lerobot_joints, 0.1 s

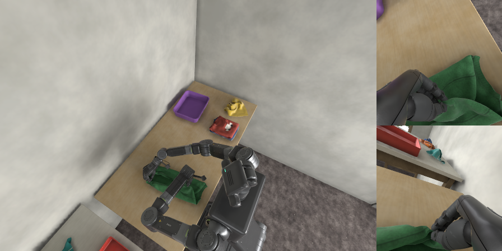R joints 52 14 -61 57 97 -45 -49, 545 32 48, -5 35 -94, 43 85 29, 0, tips 14 37 125, 20 50 126, 5 50 126, -13 47 121, -28 49 109. L joints 65 9 -91 108 57 -83 23, 283 -64 92, -6 42 -91, -25 87 42, 0, tips 15 -42 125, 23 -53 126, 3 -51 126, -12 -47 121, -28 -49 109. Torso joints 347. Base. Camera 49 350 1383, 30 -52 -80, -87 -50 0
{"right_j1.pos": 51.6, "right_j2.pos": 14.5, "right_j3.pos": -61.2, "right_j4.pos": 56.5, "right_j5.pos": 97.1, "right_j6.pos": -44.9, "right_j7.pos": -49.3, "right_grip.pos": 0, "right_thumb_x.pos": 14.1, "right_thumb_y.pos": 37.4, "right_thumb_z.pos": 125.3, "right_index_x.pos": 20.5, "right_index_y.pos": 50.4, "right_index_z.pos": 125.6, "right_middle_x.pos": 4.8, "right_middle_y.pos": 50.1, "right_middle_z.pos": 125.8, "right_ring_x.pos": -13.0, "right_ring_y.pos": 47.2, "right_ring_z.pos": 121.1, "right_little_x.pos": -28.0, "right_little_y.pos": 48.6, "right_little_z.pos": 109.1, "left_j1.pos": 64.9, "left_j2.pos": 8.6, "left_j3.pos": -90.8, "left_j4.pos": 107.6, "left_j5.pos": 56.6, "left_j6.pos": -83.0, "left_j7.pos": 22.9, "left_grip.pos": 0, "left_thumb_x.pos": 15.2, "left_thumb_y.pos": -41.7, "left_thumb_z.pos": 125.2, "left_index_x.pos": 23.3, "left_index_y.pos": -53.4, "left_index_z.pos": 126.2, "left_middle_x.pos": 3.3, "left_middle_y.pos": -51.0, "left_middle_z.pos": 125.9, "left_ring_x.pos": -12.1, "left_ring_y.pos": -47.2, "left_ring_z.pos": 121.2, "left_little_x.pos": -28.0, "left_little_y.pos": -49.0, "left_little_z.pos": 109.5, "t1.pos": 346.8, "forward.pos": 0.0, "left.pos": 0.0, "turn_left.pos": 0.0}

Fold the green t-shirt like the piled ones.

{"right_j1.pos": 50.4, "right_j2.pos": 13.9, "right_j3.pos": -59.3, "right_j4.pos": 54.1, "right_j5.pos": 99.5, "right_j6.pos": -45.7, "right_j7.pos": -53.4, "right_grip.pos": 0, "right_thumb_x.pos": 19.6, "right_thumb_y.pos": 73.8, "right_thumb_z.pos": 107.5, "right_index_x.pos": 19.1, "right_index_y.pos": 30.1, "right_index_z.pos": 116.2, "right_middle_x.pos": 5.0, "right_middle_y.pos": 41.0, "right_middle_z.pos": 120.8, "right_ring_x.pos": -13.0, "right_ring_y.pos": 47.2, "right_ring_z.pos": 121.1, "right_little_x.pos": -27.9, "right_little_y.pos": 48.5, "right_little_z.pos": 109.1, "left_j1.pos": 63.5, "left_j2.pos": 5.0, "left_j3.pos": -92.8, "left_j4.pos": 102.3, "left_j5.pos": 55.4, "left_j6.pos": -82.8, "left_j7.pos": 22.2, "left_grip.pos": 0, "left_thumb_x.pos": 19.2, "left_thumb_y.pos": -77.1, "left_thumb_z.pos": 106.9, "left_index_x.pos": 19.0, "left_index_y.pos": -33.8, "left_index_z.pos": 117.1, "left_middle_x.pos": 4.7, "left_middle_y.pos": -40.7, "left_middle_z.pos": 120.7, "left_ring_x.pos": -12.0, "left_ring_y.pos": -47.0, "left_ring_z.pos": 121.1, "left_little_x.pos": -28.0, "left_little_y.pos": -48.9, "left_little_z.pos": 109.5, "t1.pos": 346.8, "forward.pos": 0.0, "left.pos": -0.2, "turn_left.pos": 0.0}
